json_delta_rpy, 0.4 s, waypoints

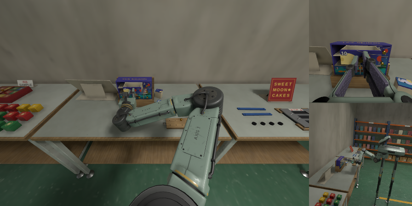R 760 270 197, 98 20 1, 20 -98 2, 11. Base. Head 11 39. Camera 240 17 559, 76 15 -63, 20 -98 0

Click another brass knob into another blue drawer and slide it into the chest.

{"arm": {"position": {"x": 18.3, "y": 3.7, "z": -0.3}, "grip": 0.00}}
